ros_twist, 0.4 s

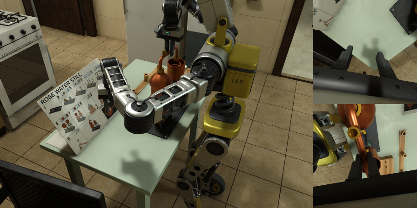R 261 -19 366, 0 0 -100, 100 -6 0, 13. L 380 300 232, 0 0 -100, -90 -44 0, 54. Base. Camera -114 1033 945, 30 -72 -62, -92 -39 0

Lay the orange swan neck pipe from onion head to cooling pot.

right_twist: {linear: {x: 0.000, y: 0.000, z: -0.024}, angular: {x: 0.00, y: 0.00, z: 0.00}}
right_gripper: {position: 0.000}
left_twist: {linear: {x: 0.000, y: 0.000, z: 0.000}, angular: {x: 0.00, y: 0.00, z: 0.00}}
left_gripper: {position: 0.054}
cmd_vel: {linear: {x: 0.000, y: 0.000}, angular: {z: 0.000}}
